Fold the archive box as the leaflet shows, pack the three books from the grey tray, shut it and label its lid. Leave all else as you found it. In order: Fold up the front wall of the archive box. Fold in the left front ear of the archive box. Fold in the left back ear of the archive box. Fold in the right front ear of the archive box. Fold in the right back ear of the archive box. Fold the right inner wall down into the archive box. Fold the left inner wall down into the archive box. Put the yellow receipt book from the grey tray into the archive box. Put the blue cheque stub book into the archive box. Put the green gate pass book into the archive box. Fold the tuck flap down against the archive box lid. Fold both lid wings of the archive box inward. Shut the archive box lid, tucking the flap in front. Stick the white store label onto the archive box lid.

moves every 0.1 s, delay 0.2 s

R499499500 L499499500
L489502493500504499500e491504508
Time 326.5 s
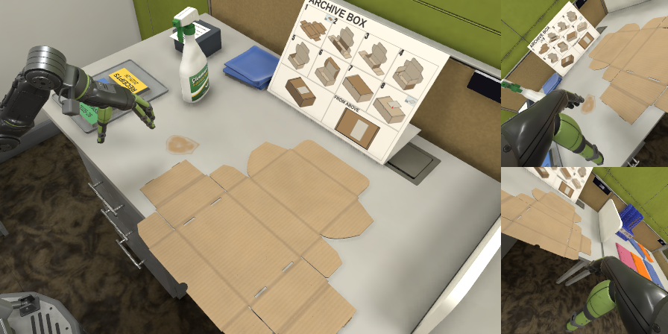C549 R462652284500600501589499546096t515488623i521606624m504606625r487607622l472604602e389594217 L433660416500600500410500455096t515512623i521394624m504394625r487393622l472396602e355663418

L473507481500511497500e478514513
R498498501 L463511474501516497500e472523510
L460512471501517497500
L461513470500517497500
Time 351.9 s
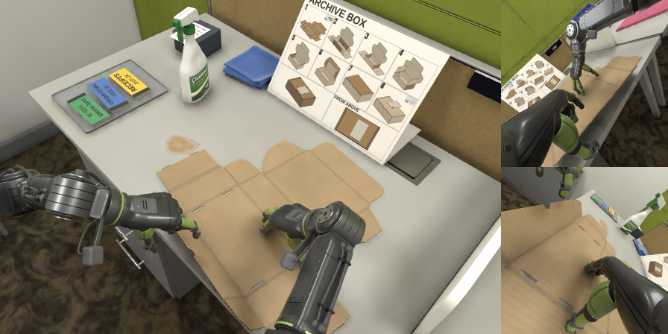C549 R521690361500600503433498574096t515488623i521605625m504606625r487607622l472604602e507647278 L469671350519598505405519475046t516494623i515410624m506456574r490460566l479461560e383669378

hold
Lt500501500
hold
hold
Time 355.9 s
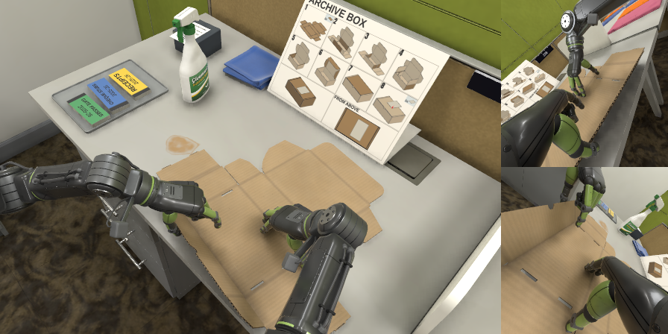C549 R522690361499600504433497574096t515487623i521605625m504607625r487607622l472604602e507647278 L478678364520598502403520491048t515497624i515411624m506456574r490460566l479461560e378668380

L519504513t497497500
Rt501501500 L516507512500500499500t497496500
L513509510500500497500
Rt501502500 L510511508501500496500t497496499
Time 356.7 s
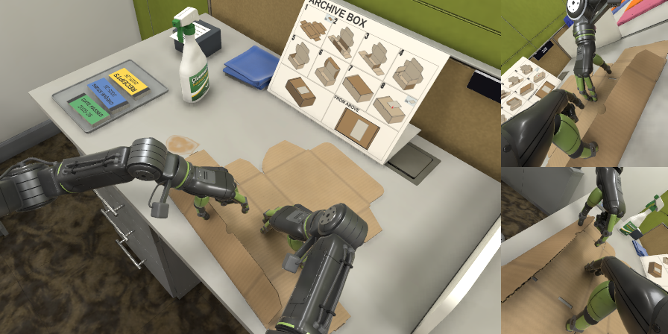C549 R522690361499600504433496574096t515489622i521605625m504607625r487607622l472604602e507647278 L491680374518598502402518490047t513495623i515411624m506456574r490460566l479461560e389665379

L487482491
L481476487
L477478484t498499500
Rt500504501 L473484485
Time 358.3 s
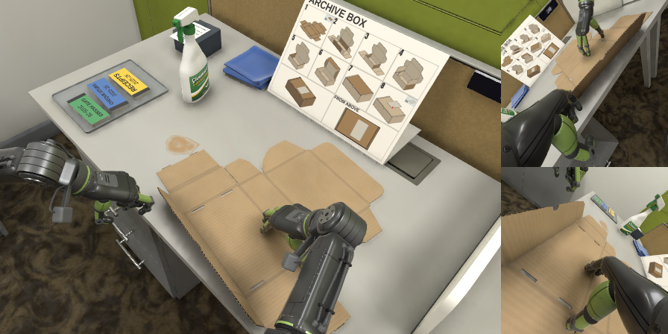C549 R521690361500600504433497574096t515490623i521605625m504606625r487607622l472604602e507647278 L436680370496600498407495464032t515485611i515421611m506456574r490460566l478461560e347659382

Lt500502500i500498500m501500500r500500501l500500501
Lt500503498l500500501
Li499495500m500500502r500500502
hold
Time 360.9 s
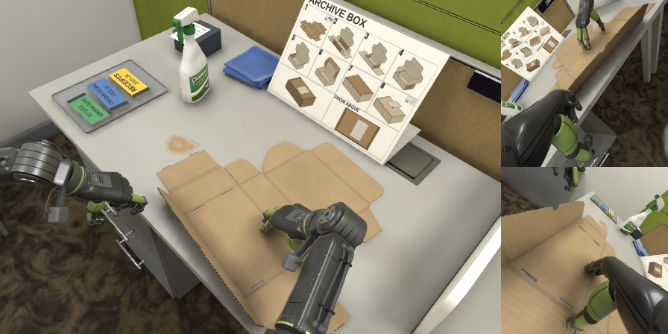C549 R521690361500600504433497574096t515491623i521605625m504606625r487607622l472604602e507647278 L434681370494600498407493463032t515485608i515421609m506456574r490460566l479461560e345658382

hold
R497501493 L505497502
R491490490m501490503 L508495505
R484485488496502499500t500498500m501493502 L509494505
R476484486498506500500t500496500m499504499e510509474 L508494504
R469491482499508500500t500496500m499508498e510514469 L507498503
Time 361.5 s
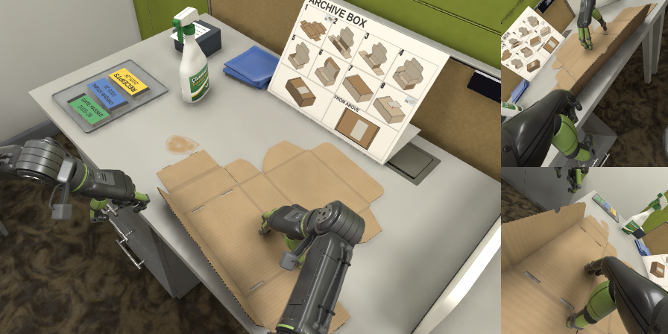C549 R520688359501600501433500574094t516493623i521605625m505598627r487607622l472604602e508648276 L436680372494600498407493463032t515485608i515421609m506456574r490460566l479461560e347658383

R465498480500508500500m499508498 L506503503e505500501
R468503481500507500500 L506505504
R473506484500506500500 L506505505500499500500
R481510489500504501500 L506508504
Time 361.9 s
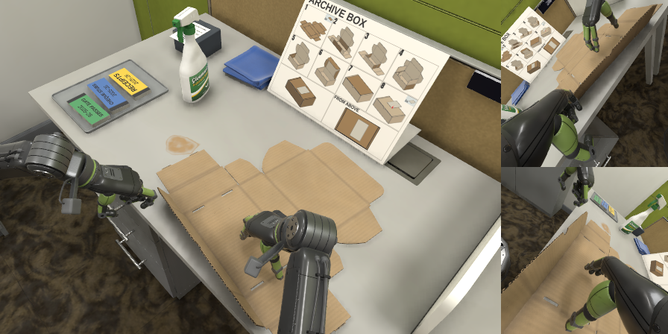C549 R508685352501600499442501581096t515488623i521605625m504604626r487607622l472604602e512654263 L439680374493600498407493463032t515485608i515421609m506456574r490460566l479461560e351659384

R488512493 L505511503500500500500
R494515496 L504512503
R497516498 L505510505t500503503i500498503
R499516497 L507499511
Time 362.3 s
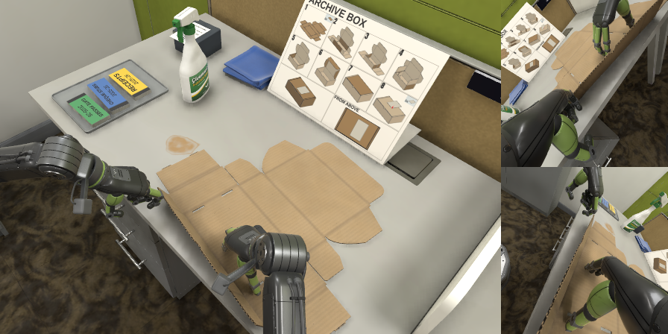C549 R499689347501600499447501585096t516488623i521605625m504606626r487607622l472604602e512659256 L441684376493600497408493462032t515485608i515421609m506456574r490460566l479461560e352660383

Rm501502501 L511489519t500504505i500496506
R499514498495499499500 L516487523i500496505
Rm501502502 L520490521500498499500t500502504i500493507
L521492516501496498500t500504507i500493507
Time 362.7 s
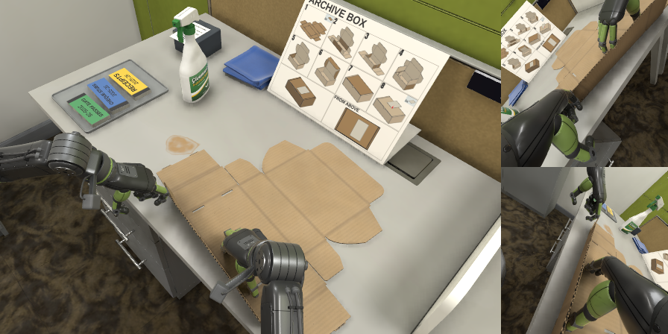C549 R498690347500600503447497585096t515488623i521605625m503605624r487607622l472604602e511661254 L444684381494600498407493463036t515489612i515418613m506456574r490460566l479461560e354660384

Rt499500500m501503502 L521493510502495497500i500493506
L521496503502494496500t500507507i500495506
Rm501504502 L521498497502493496500t498505505i500496504
L520499491502493496500t500506503i501495502
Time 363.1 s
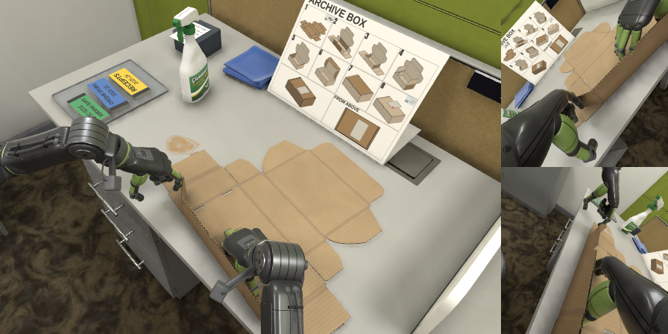C549 R498690347500600504447497585096t515487623i521605625m504605624r487607622l472604602e511661254 L453680388496600498409496458045t515493619i515411623m506456574r490460566l479461560e363660385

Rm501505502 L519499486502494496500t503504501
L516497481502494497500t502503500
L513496479502494497500t500498499i500499499
Rm501506501 L514500481502495497500t498494499i499505499
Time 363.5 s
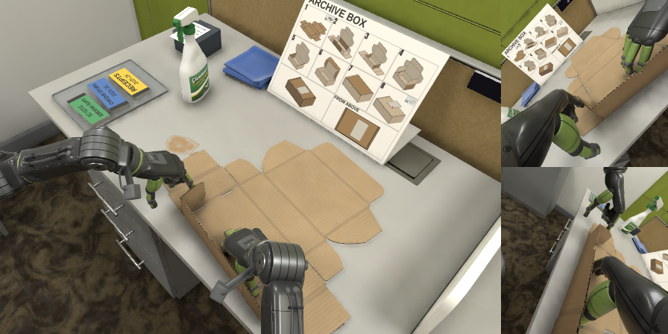C549 R499690347500600504448496585096t515488623i521605625m504605625r487607622l472604602e511661254 L462679384502600501414503449055t515500624i515405627m506456574r490460566l479461560e371664383

Rt499500500 L515506484502496497500t499493496
L513509486501497498500t500489490i500503498
Rm501506501 L510510488t501489484i501506490
L506507494t501490487i500504494
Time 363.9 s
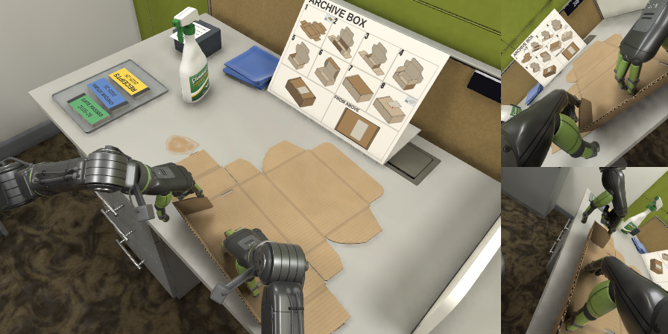C549 R499690347500600504448496585096t515488623i521605625m504605625r487607622l472604602e511661254 L469680376507600505419508442047t515495623i514410627m506456574r490460566l479461560e379667380

Rm501506501 Lt500496496i500499500
Lt499496500i500507500m500499500r500500499l500500499
Rm501507500 Lt500488496i502521491m500500498r500500497l500500498
Lt502481492i504529485m500500497l501500497
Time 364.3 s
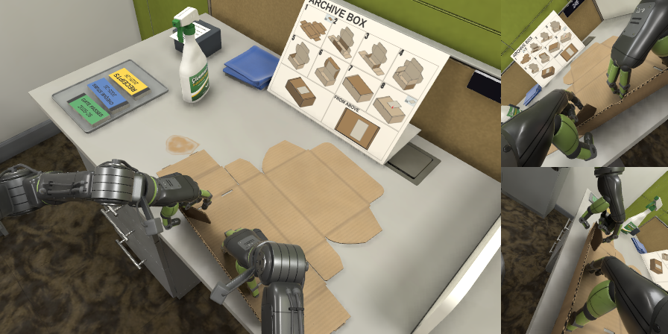C549 R499690347500600504448496585096t515488623i521605625m504606626r487607622l472604602e511661254 L471682373508600505419509441033t516483608i515413621m506457573r490460566l479461560e382669378

Lt502483493i503520489m500500497r500500497
Lt500506502i500496496m500500503r500500502l500500502
L500500502t501513504i498485498m500501504r500500502l500500502
Lt500515504i499484498m500501505
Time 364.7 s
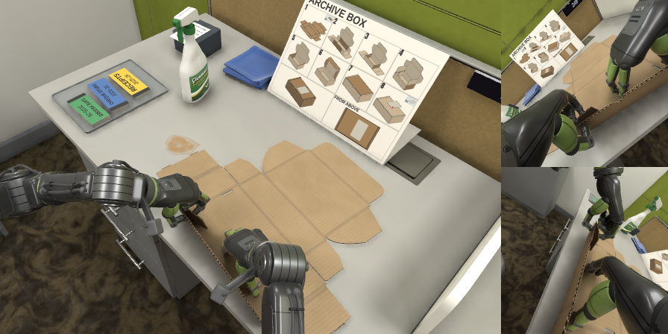C549 R499690347500600504448496585096t515488623i521605625m504606626r487607622l472604602e511661254 L471682372507600505419509442004t517467603i518441609m506456569r490460563l479461557e382669378

Rt499499500 Lt499506501i499494499m500500504r500500501l500500501
Rt499498499 L501502500t500490499i501508500m500499503
L503503497t500494499i500502500m500499502
Rm501507499 L504503495t501494498i501505499m500499500r500500498l500499499
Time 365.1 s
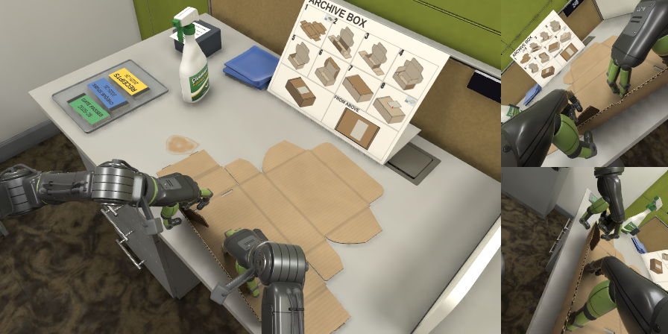C549 R499690347500600504448496585096t515488623i521605625m504606626r487607622l472604602e511661254 L471682373507600505419509441025t517481607i517425607m506458572r490460565l479461559e382669378

L503504495t501490496i502510496m500500498r500500497l501500497
L502503497t501483493i503517492m500500497r500500497l501500497
Rt500501500 Lt501485494i502514494m500500497r500500497l501500497
L501501500t502486495i502510497m500500497r500500497
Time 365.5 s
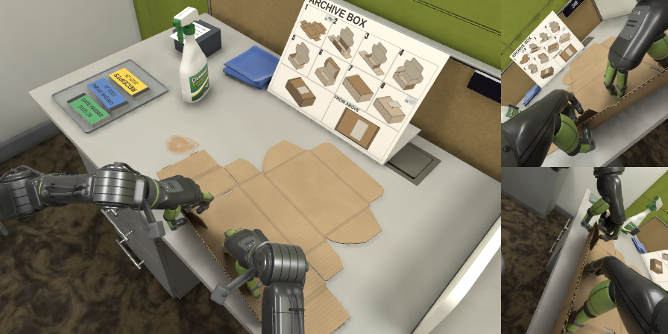C549 R499690347500600504448496585096t514487622i521605625m504607625r487607622l472604602e511661254 L473682371507600505420509441011t517471605i518434606m507457571r490460564l479461558e384669378

Rm501507501 Lt502485494i501507499m500500497r500500497l500500498
Rt500501501 Lt502485493i501509498m500500497r500500497l500500498
Lt503484491i502512495m500500497l500499498
Li503513494m500500497r500499498l500499498
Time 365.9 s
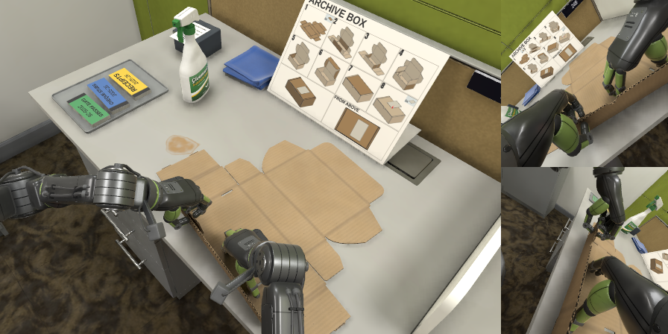C549 R499690347500600504448497585096t514487622i521605625m504607625r487607622l472604602e511661254 L473682370507600505420509441000t517464605i519442604m507456568r491460560l479461555e384669378

Rt501501500 Lt503484490i503514494l500499498
hold
Rt501502500 Lm500499499r499499499l500499499
R497514499 L499504500
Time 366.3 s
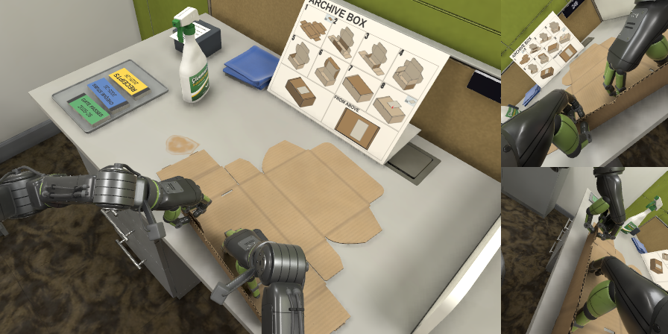C549 R499690347500600504448496585096t514487623i521605625m504607625r487607622l472604602e511661254 L473682370508600505420509441000t517463605i519442605m507456564r491459558l479460552e384669378

R495514497t501500500 L497504498 B503500500
R492514494t500498499 L495504495t503483489r500499499 B507500500
R491514493t500496498m502506500 L494504494 B510500500
R490514493t500495498 L493504494 B511500500
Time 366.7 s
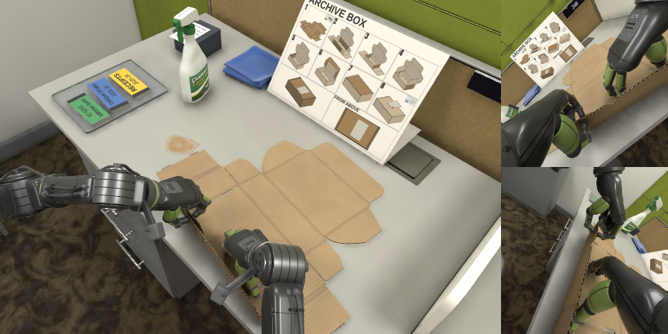C549 R499690346500600504448496585096t515488622i521605625m503607625r487607622l472604602e512661254 L473682370508600505420509441000t517464606i519442605m507455563r490459557l478459551e384670378

R491514494t501497499m501505500 L493504494 B510500500
R493514495t500502502 L495504496 B507500500
Rt500504503m500506501
hold
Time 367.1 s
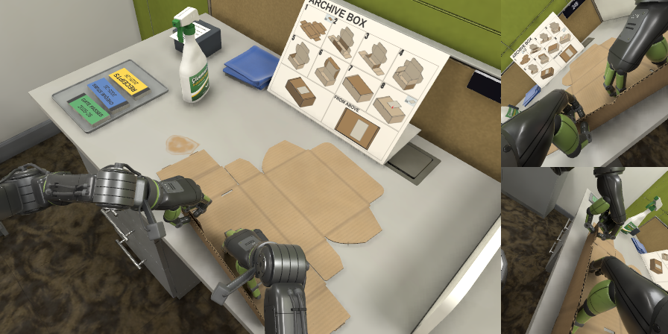C549 R499690347500600505448496585096t515483620i521605625m505607625r487607622l472604602e515662254 L473682371508600505420510441000t517463606i519442605m507455563r490458556l478459551e386670381

Rt500505501
Rt500505502m500505501
hold
Rm500504501
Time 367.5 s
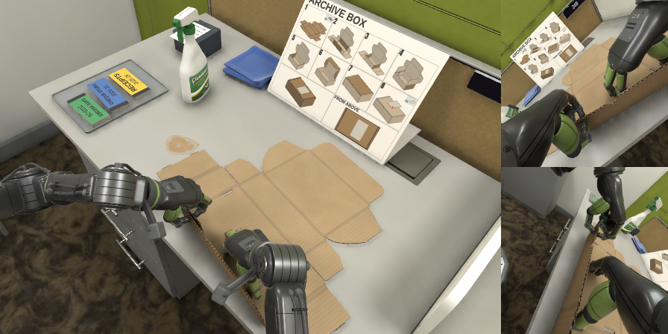C549 R499690347500600504447496585096t515486622i521605625m504607625r487607622l472604602e516662254 L473682371508600505420509441000t517463606i519442605m507455563r490458556l478459551e386670381

Rt501504501
hold
hold
hold
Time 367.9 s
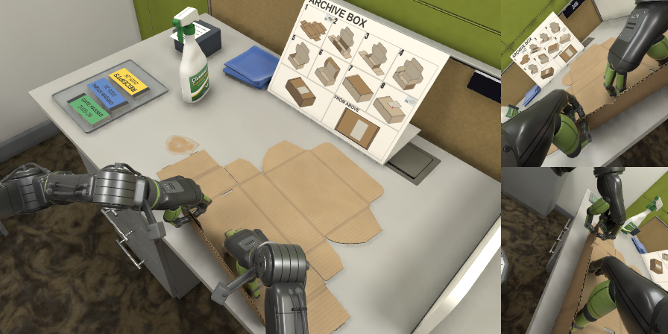C549 R499690347500600504447496585096t515487623i521605625m504607625r487607622l472604602e516662254 L473682371508600505420509441000t517463606i519442605m507455563r490458556l478459551e386670381

R500500501500500500500 L500500501500500500500
R500503502499500500500 L500501502
R498510503494499499500m500499499 L499504502500500501500
R497514501493499498500m500496499 L498506501
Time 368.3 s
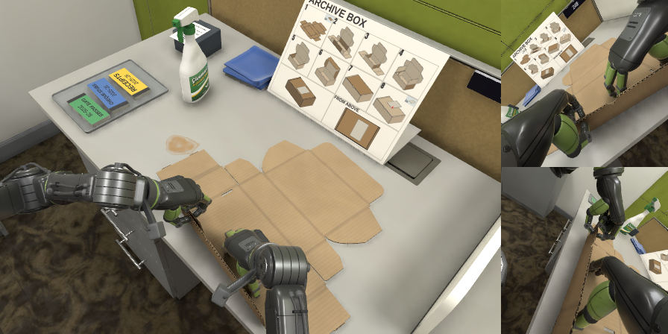C549 R499690347499600506448494585096t515488623i521605625m504611626r487607622l472604602e516662253 L473682371508600505420510441000t517463606i519442605m507455563r490458556l478459551e386671381

R497515499t500504501m500496500
R498514499495499499500m500495502
Rm501494502 L499506502
Rt501505501i500502499m501493503
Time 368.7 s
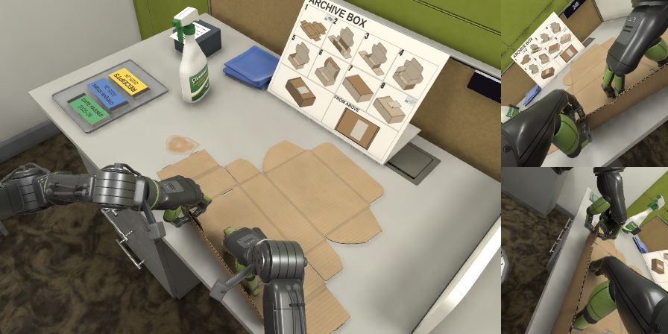C549 R498690348500600503448497585096t515487622i521604625m503610623r487607622l472604602e515662255 L473682371508599506420510441000t517463606i519442605m507455563r490458556l478459551e386671381

R499514498
Rt501506501i500503499m501492503 L499506501
R497514496t501504501m501491504 L497506500 B503500500
R494514494 L494506497 B506500500
R492514492m502489504 L493506496 B509500500
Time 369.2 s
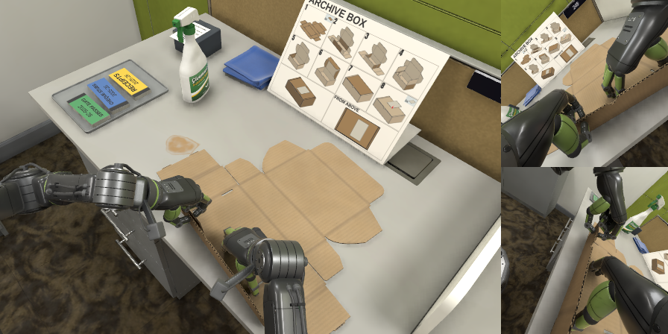C549 R498690348500600503447498585096t515489623i521605624m503611624r487607622l472604602e515662255 L473682371508599506420510441000t517463605i519442605m507455563r490458556l478459551e386671381

R492515491i500499500 L492505495 B510500500
R493515492m503489503 L493505495 B510500500
R494515493m503489503 L494505497 B508500500
R497515495m502489503
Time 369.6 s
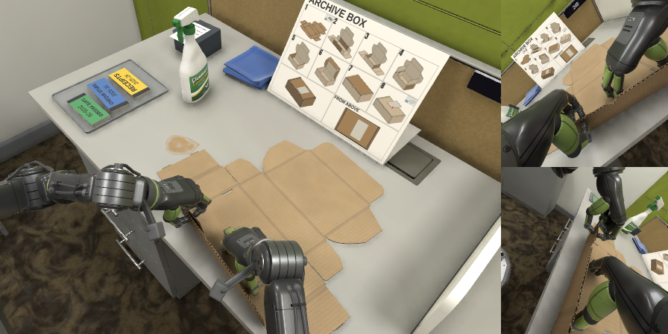C549 R498690348500600504447497585096t515488623i521606624m503609625r487607622l472604602e518663255 L473682371508599506420510441000t517463605i519442605m507455563r490458556l478459551e387671383

Rm502489503 L498506501
Rm501488503
Rt499504500
hold
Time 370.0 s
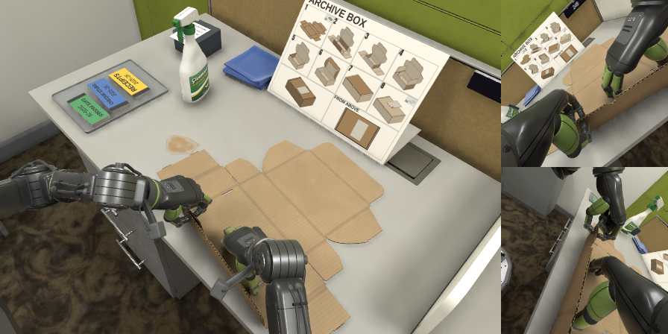C549 R498690348500600504447497585096t516488623i521606624m504609625r487607622l472604602e519663256 L473682371508599505420510441000t517463605i519442605m507455563r490458556l478459551e388672384

Rm502487503
R499515497m502486504
Rt499503501
Rt499503501m502485503
Rm502485503
R501500501500500500500 L501500501500500500500
